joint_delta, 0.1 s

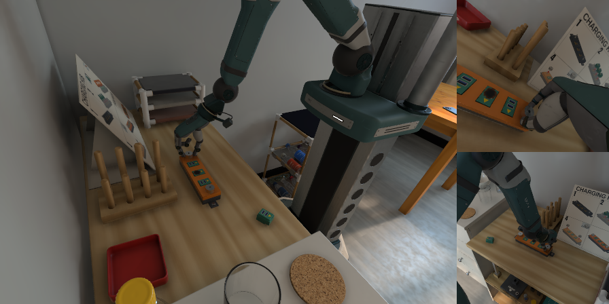R joints 10 42 121 -20 0, 561 -72 828, 0 0 -100, 99 -17 0, 12, tips 16 26 125, 16 64 126, 6 44 74. Torso joints 655. Camera 727 548 1298, -36 -73 -58, -92 39 8

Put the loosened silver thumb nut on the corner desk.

R500500500500500488t500502499i500496500m500500500
